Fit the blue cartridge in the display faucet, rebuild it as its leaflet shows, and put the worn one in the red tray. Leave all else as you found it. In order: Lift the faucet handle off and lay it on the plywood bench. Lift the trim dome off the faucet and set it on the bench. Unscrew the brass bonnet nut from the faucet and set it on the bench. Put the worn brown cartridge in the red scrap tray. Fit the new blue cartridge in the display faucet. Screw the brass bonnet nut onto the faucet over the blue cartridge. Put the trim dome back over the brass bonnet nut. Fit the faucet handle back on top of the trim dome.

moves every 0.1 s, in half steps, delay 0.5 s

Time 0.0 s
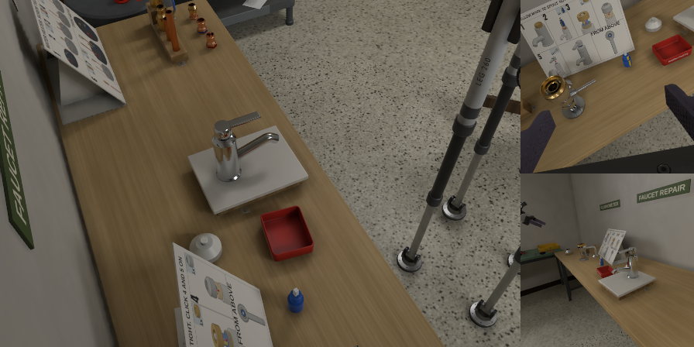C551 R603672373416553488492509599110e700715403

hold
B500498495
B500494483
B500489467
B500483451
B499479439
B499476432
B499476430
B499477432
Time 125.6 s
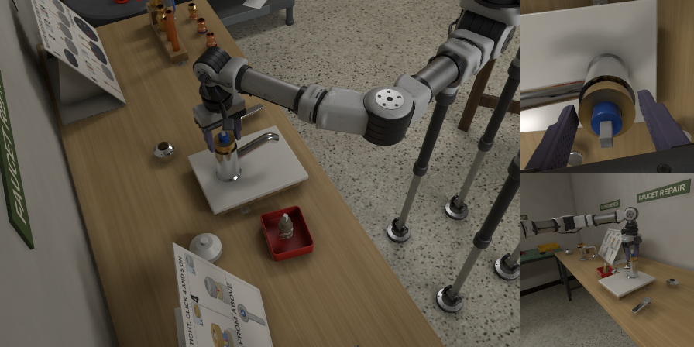C551 R467727461500600500421500439060e550674425

R500500500500500500490
R500500500500500500490
R500500500500500500490
hold
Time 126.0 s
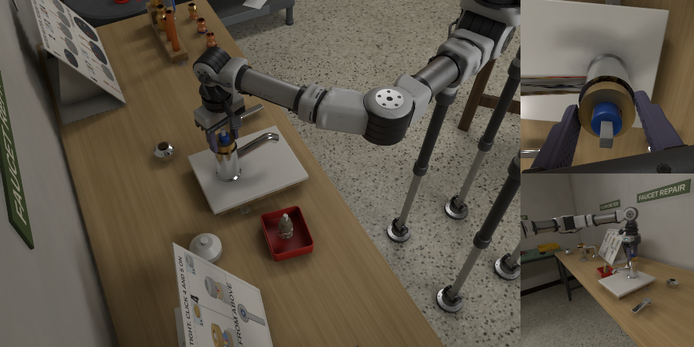C551 R467727461500600500425500434050e550674425

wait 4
R500500500500526500500
R500500500500556500500
R500500500500588500500
R500500500500606500500
R500500500501618498500
R500500500501622498500
R500500500501622498500
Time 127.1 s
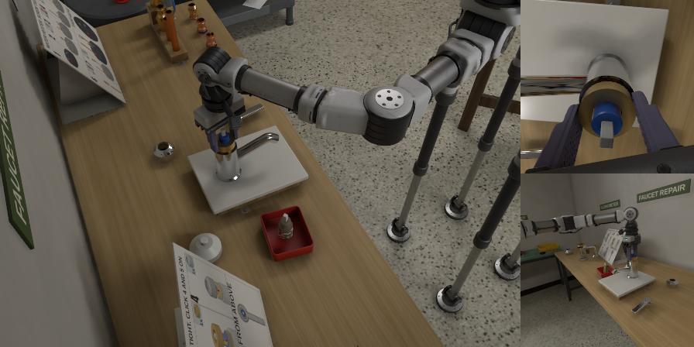C551 R467727461500600500422500438049e550674425

R500500500501622498500
R500500500501624498500
R500500500501624498500
R500500500502622496500
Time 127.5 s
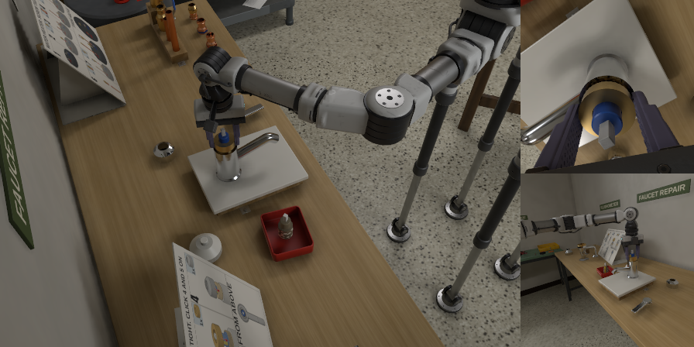C551 R467727461500600500400500502049e550673425

R500502500502622496500
R500502500501622498500
R500502500501624498500
R500502500501624498500
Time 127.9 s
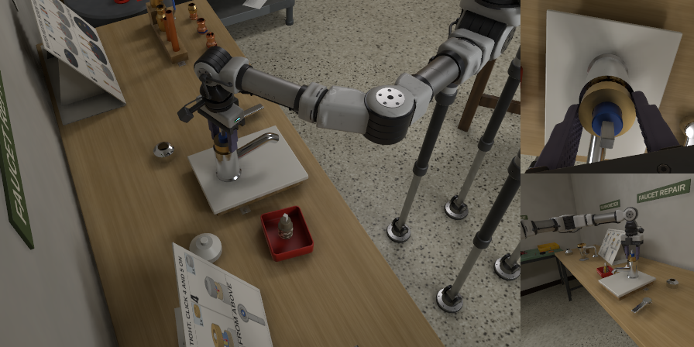C551 R467727461499600500436500577049e550673425

R500502500501622498500
R500502500501622498500
R500502500501622498500
R500502500501624498500
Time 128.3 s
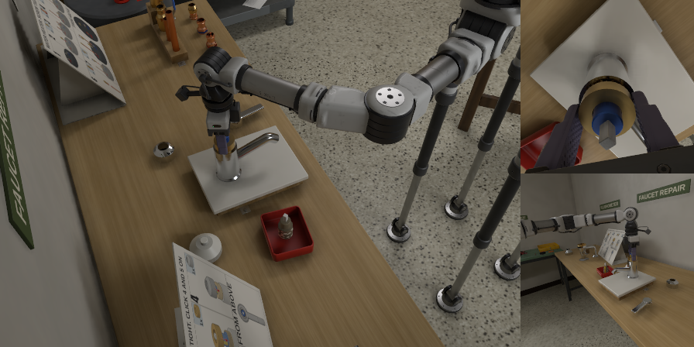C551 R467727461500600500516500599049e550673425

R500502500501624498500
R500502500501622498500
R500502500501622498500
R500502500499622497500
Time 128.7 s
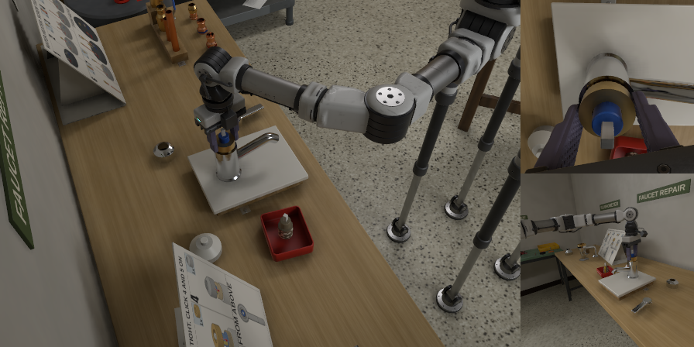C551 R467727461499600500585501553049e550672425

R500502500499622497500e495520502
R500502500499622497500
R500502500499618497500
R500502500499598497500
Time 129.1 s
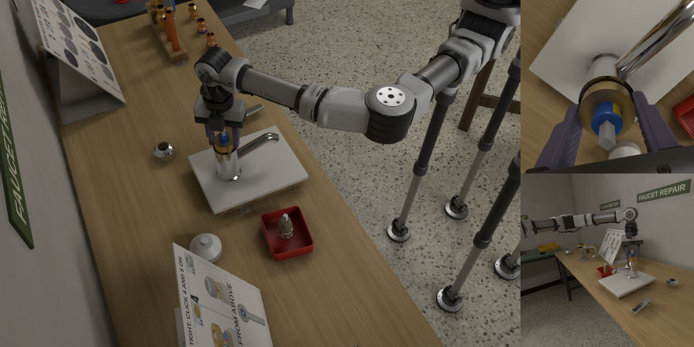C551 R467727461499600500595501470049e550672425

R500502500499574497500
R500502500499544497500
hold
hold
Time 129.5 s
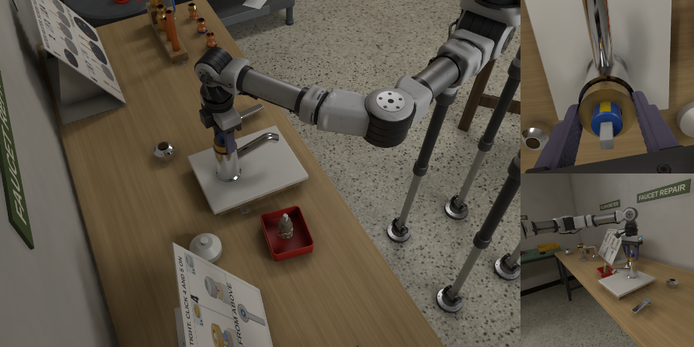C551 R467727461499600500540501408049e550675425

hold
R500502500498500499511
hold
hold
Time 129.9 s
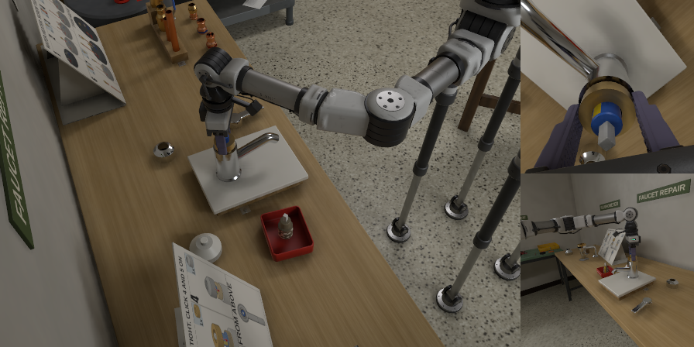C551 R467727461499600501487501401049e550674425

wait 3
R500498500500486500500
R500498500500460500500
R500500500500430500500
R500500500498402499500
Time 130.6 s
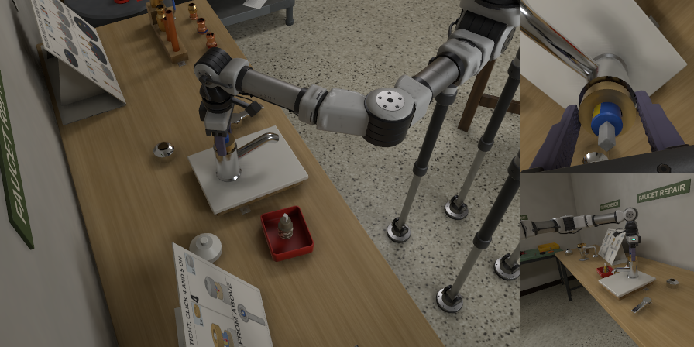C551 R467727461499600501485501401060e550674425

R500500500498386499500
R500500500499380502500
R500500500499378502500
R500498500499378502500
